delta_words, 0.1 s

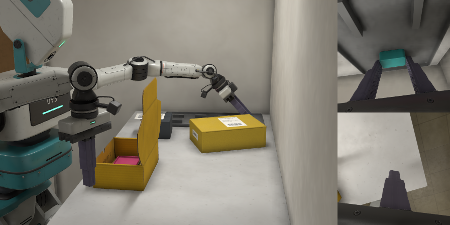R -200 476 1056, 0 100 0, -57 0 -82, 0. L 334 582 1934, 67 74 -8, 12 0 99, 53. Base. Camera 1411, 0 28 96, 100 1 0

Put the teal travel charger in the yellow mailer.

R right 0 L away 1 tipaway 0 close 6 B500500500
